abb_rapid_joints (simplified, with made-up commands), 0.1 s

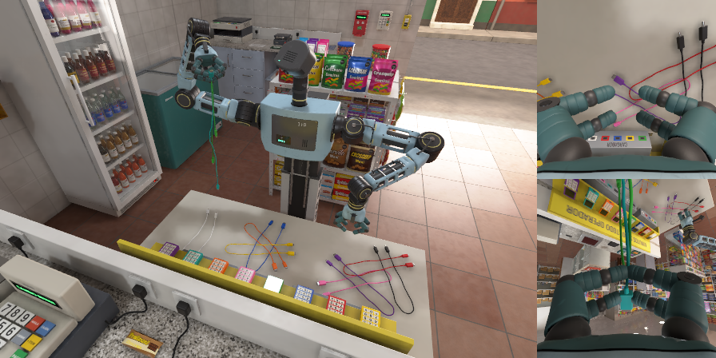R joints 131 79 -48 110 132 -110 -69, 257 -285 665, 56 49 -67, -65 76 1, 0, tips 19 -4 108, 19 6 108, -19 13 106, -19 -13 106. L joints 47 91 -72 138 71 -73 -40, 298 300 147, 0 1 -100, 0 100 1, 25, tips 19 21 109, 19 -20 109, -19 -20 109, -19 20 109. Torso joints 783. Base. Camera 1157 268 1013, -75 -28 -61, -35 94 0
T_ROB_R: MoveAbsJ [131.5,79.0,-48.1,109.9,132.2,-109.7,-69.4], v10, fine, tool0;
T_ROB_R: g_MoveTo 0.0;
T_ROB_R: Set_thumb [18.6,-4.1,107.6];
T_ROB_R: Set_index [18.6,6.2,108.1];
T_ROB_R: Set_middle [-18.6,12.6,106.4];
T_ROB_R: Set_ring [-18.6,-13.3,106.2];
T_ROB_L: MoveAbsJ [46.8,90.9,-71.7,138.4,71.2,-73.3,-39.5], v10, fine, tool0;
T_ROB_L: g_MoveTo 24.9;
T_ROB_L: Set_thumb [18.6,20.7,109.3];
T_ROB_L: Set_index [18.6,-20.3,109.2];
T_ROB_L: Set_middle [-18.6,-20.3,109.2];
T_ROB_L: Set_ring [-18.6,20.2,109.2];
Set_torso [782.9];
Set_base [0.0,0.0,0.0];

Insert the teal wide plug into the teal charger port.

T_ROB_R: MoveAbsJ [131.6,78.6,-48.1,110.0,132.1,-109.7,-69.1], v20, fine, tool0;
T_ROB_R: Set_thumb [18.6,10.4,93.1];
T_ROB_R: Set_index [18.6,-15.0,83.4];
T_ROB_R: Set_middle [-18.6,-8.4,86.4];
T_ROB_R: Set_ring [-18.6,7.0,87.4];
T_ROB_L: MoveAbsJ [46.8,91.1,-71.8,138.2,71.4,-73.0,-39.8], v10, fine, tool0;
T_ROB_L: g_MoveTo 24.8;
T_ROB_L: Set_index [18.6,-20.3,109.3];
T_ROB_L: Set_middle [-18.6,-20.3,109.3];
T_ROB_L: Set_ring [-18.6,20.2,109.3];
Set_base [-0.1,-0.6,0.0];
